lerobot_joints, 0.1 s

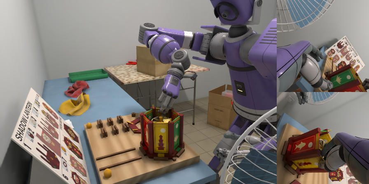R joints 133 32 -114 136 -144 61 -127, 437 -1 159, 45 -17 -88, 46 89 6, 0, tips 14 37 124, 24 53 125, 6 52 125, -10 43 56. L joints -22 13 26 134 100 -28 18, 340 229 113, 56 -82 -7, -81 -57 11, 70, tips 15 -4 124, 21 -89 126, 4 -89 125, -12 -90 122. Torso joints 422. Base. Camera 777 644 486, -33 -89 -32, -93 37 -5
{"right_j1.pos": 133.2, "right_j2.pos": 32.2, "right_j3.pos": -114.0, "right_j4.pos": 136.1, "right_j5.pos": -143.6, "right_j6.pos": 61.4, "right_j7.pos": -127.1, "right_grip.pos": 0, "right_thumb_x.pos": 14.0, "right_thumb_y.pos": 37.4, "right_thumb_z.pos": 124.1, "right_index_x.pos": 23.8, "right_index_y.pos": 52.6, "right_index_z.pos": 124.8, "right_middle_x.pos": 6.3, "right_middle_y.pos": 52.5, "right_middle_z.pos": 125.0, "right_ring_x.pos": -9.9, "right_ring_y.pos": 42.7, "right_ring_z.pos": 55.6, "left_j1.pos": -21.5, "left_j2.pos": 13.1, "left_j3.pos": 25.6, "left_j4.pos": 134.4, "left_j5.pos": 99.8, "left_j6.pos": -27.7, "left_j7.pos": 18.4, "left_grip.pos": 73, "left_thumb_x.pos": 14.9, "left_thumb_y.pos": -4.5, "left_thumb_z.pos": 124.3, "left_index_x.pos": 21.0, "left_index_y.pos": -89.4, "left_index_z.pos": 125.6, "left_middle_x.pos": 4.1, "left_middle_y.pos": -89.2, "left_middle_z.pos": 125.4, "left_ring_x.pos": -12.4, "left_ring_y.pos": -90.3, "left_ring_z.pos": 121.6, "t1.pos": 422.2, "forward.pos": 0.0, "left.pos": 0.0, "turn_left.pos": 0.0}

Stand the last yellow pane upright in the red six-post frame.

{"right_j1.pos": 133.2, "right_j2.pos": 32.2, "right_j3.pos": -114.1, "right_j4.pos": 136.1, "right_j5.pos": -143.6, "right_j6.pos": 61.4, "right_j7.pos": -127.1, "right_grip.pos": 4, "right_thumb_x.pos": 14.0, "right_thumb_y.pos": 35.1, "right_thumb_z.pos": 124.1, "right_index_x.pos": 23.7, "right_index_y.pos": 54.9, "right_index_z.pos": 124.9, "right_middle_x.pos": 6.3, "right_middle_y.pos": 54.7, "right_middle_z.pos": 125.0, "right_ring_x.pos": -9.9, "right_ring_y.pos": 42.8, "right_ring_z.pos": 55.5, "left_j1.pos": -21.5, "left_j2.pos": 13.1, "left_j3.pos": 25.6, "left_j4.pos": 134.4, "left_j5.pos": 99.8, "left_j6.pos": -27.7, "left_j7.pos": 18.4, "left_grip.pos": 73, "left_thumb_x.pos": 15.2, "left_thumb_y.pos": -4.7, "left_thumb_z.pos": 123.9, "left_index_x.pos": 21.0, "left_index_y.pos": -88.8, "left_index_z.pos": 125.6, "left_middle_x.pos": 4.1, "left_middle_y.pos": -89.2, "left_middle_z.pos": 125.2, "left_ring_x.pos": -12.5, "left_ring_y.pos": -90.2, "left_ring_z.pos": 121.6, "t1.pos": 422.2, "forward.pos": 0.1, "left.pos": 0.0, "turn_left.pos": 0.0}
